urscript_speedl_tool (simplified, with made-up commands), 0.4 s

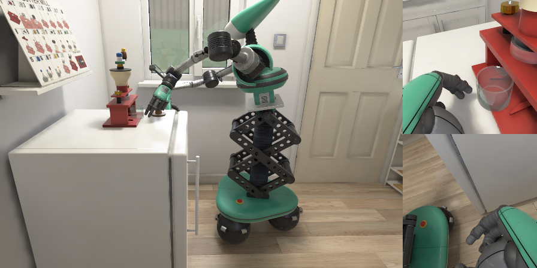R -128 499 1659, 77 63 2, -34 45 -83, 17, tips 15 24 124, 15 70 125, 7 43 74, -10 41 66, -21 39 60. L -234 334 1203, -51 86 -7, -7 4 100, 88, tips 14 5 125, 24 -99 125, 6 -98 126, -10 -40 66, -22 -39 59. Base. Camera 1219, 1 35 94, 100 -2 0

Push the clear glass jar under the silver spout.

right: speedl(in_tool([0.000, 0.000, 0.000, 0.00, 0.00, 0.00]), a=5)
right: rq_move(210)
right: set_thumb([0.000, 0.000, 0.000])
right: set_index([0.000, 0.000, 0.000])
right: set_middle([0.000, 0.000, 0.000])
right: set_ring([0.000, 0.000, 0.000])
right: set_little([0.000, 0.000, 0.000])
left: speedl(in_tool([0.043, 0.017, 0.033, 0.00, 0.00, 0.00]), a=5)
left: rq_move(22)
left: set_thumb([0.000, 0.000, 0.000])
left: set_index([0.000, 0.000, 0.000])
left: set_middle([0.000, 0.000, 0.000])
left: set_ring([0.000, 0.000, 0.000])
left: set_little([0.000, 0.000, 0.000])
set_base([0.000, 0.000, 0.000])
